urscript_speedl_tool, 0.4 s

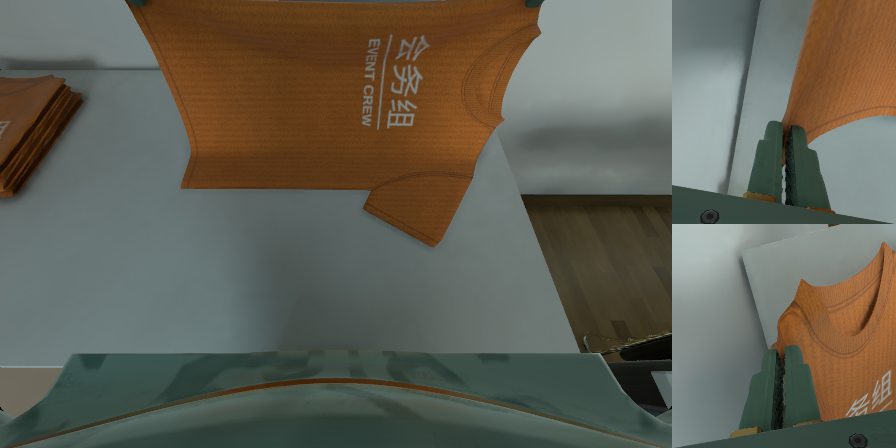R 311 197 500, 0 87 49, 1 49 -87, 4. L -314 198 507, -1 88 48, 0 48 -88, 5. Base. Head 0 63. Camera 472, 0 89 45, 100 0 0

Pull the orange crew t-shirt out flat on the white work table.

speedl(in_tool([0.000, -0.023, -0.032, 0.09, 0.00, 0.00]), a=5) # right
rq_move(241) # right
speedl(in_tool([-0.001, -0.021, -0.033, 0.08, 0.00, 0.00]), a=5) # left
rq_move(241) # left
set_base([0.000, 0.000, 0.000])
set_head([0.00, 0.00])
